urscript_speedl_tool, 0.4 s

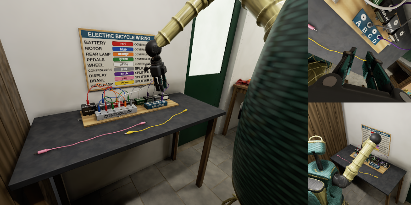R 52 225 823, 24 95 19, 49 -29 82, 30. Base. Camera 408, 1 37 93, 100 -3 0

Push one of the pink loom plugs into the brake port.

speedl(in_tool([0.003, -0.105, 0.000, -0.24, -0.40, -0.53]), a=5)
rq_move(188)
set_base([0.000, 0.000, 0.000])
